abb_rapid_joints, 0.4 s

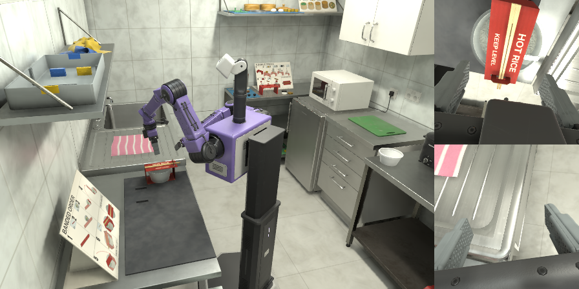R joints 87 27 77 118 -4 119 71, 503 -67 108, 71 -22 -67, -29 -96 0, 94. L joints 159 7 10 108 13 -64 84, 463 189 206, -7 -11 -99, 84 -54 0, 94. Torso joints 782. Base. Camera -748 1169 986, 56 -70 -44, -78 -63 1
T_ROB_R: MoveAbsJ [86.9,26.7,77.5,118.1,-4.1,119.3,70.8], vmax, fine, tool0;
T_ROB_R: g_MoveTo 94.0;
T_ROB_L: MoveAbsJ [158.7,6.9,9.7,108.3,13.5,-64.3,84.4], vmax, fine, tool0;
T_ROB_L: g_MoveTo 93.8;
Set_torso [781.8];
Set_base [0.0,0.0,0.0];

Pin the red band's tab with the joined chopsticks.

Stop;
